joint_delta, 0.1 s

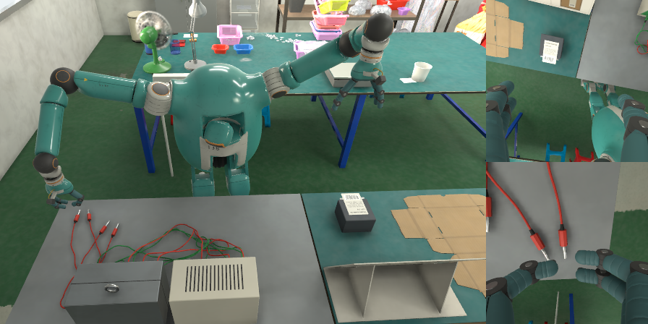R joints 86 118 -116 99 108 -55 87, 226 -622 76, -7 2 -100, -16 -99 0, 19, tips 0 -19 130, 12 17 131, -12 17 131. L joints 155 84 -112 79 -57 115 -66, 397 382 522, 0 0 -100, 0 -100 0, 126, tips 0 75 145, 12 -74 147, -12 -74 147. Torso joints 471. Base. Camera 1204 -163 1052, -74 17 -65, 21 98 2

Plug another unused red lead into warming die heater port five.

R498497498498501503498499t500500500i500500500m500501500 B500500500
